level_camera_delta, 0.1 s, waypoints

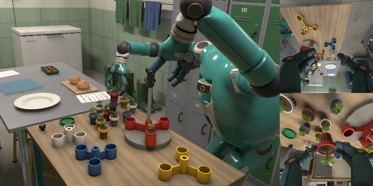R -113 481 1292, -17 89 -43, 93 0 -37, 44, tips 0 -30 145, 12 30 147, -12 31 147. L 72 233 722, -23 90 37, -85 -1 -52, 57, tips 0 38 146, 12 -37 147, -12 -37 147. Base. Camera 675, 1 35 94, 100 -3 0

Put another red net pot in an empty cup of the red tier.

R522505483500494499485t500510498i500493498m500493499 L500500501501501500501t500500500 B500500500
